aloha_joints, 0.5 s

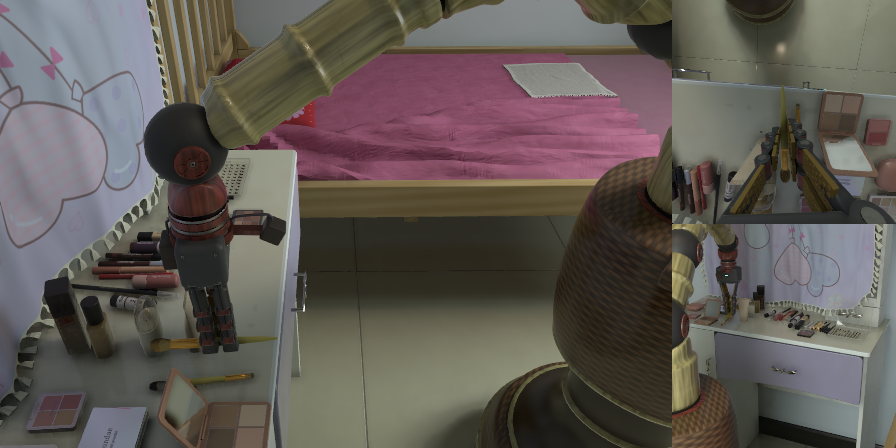R joints -63 54 2 62 0 61 12, 384 699 59, 1 0 -100, -78 62 -1, 11. Torso joints 102. Camera -75 952 607, 56 -57 -59, -72 -70 0
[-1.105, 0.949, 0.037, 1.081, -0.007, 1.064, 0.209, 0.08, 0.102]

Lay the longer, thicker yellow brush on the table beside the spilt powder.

[-1.103, 0.937, 0.029, 1.076, -0.007, 1.092, 0.208, 0.05, 0.102]
